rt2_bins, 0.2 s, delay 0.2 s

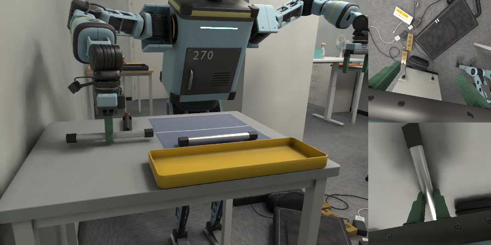R 518 -495 23, 0 -1 -100, -100 9 0, 18. L 277 647 149, -1 0 -100, 0 -100 0, 110. Base. Camera 1275 -542 275, -91 31 -28, 33 95 1

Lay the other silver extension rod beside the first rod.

0 134 159 136 128 128 128 255 128 128 128 128 128 128 0 128 128 128
